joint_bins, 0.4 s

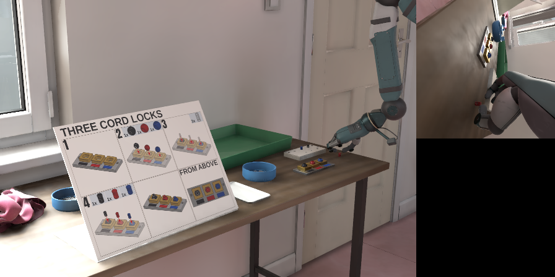R joints 14 50 142 -65 -50, 457 -112 16, 29 -54 -79, 91 41 5, 8, tips 18 30 107, 18 64 108, 7 43 74. Torso joints 605. Base. Camera 551 1752 563, 18 -95 -27, -98 -18 0

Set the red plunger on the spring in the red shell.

134 111 124 171 189 23 128 128 128 128 128 128 128 128 128 128 128 128 128
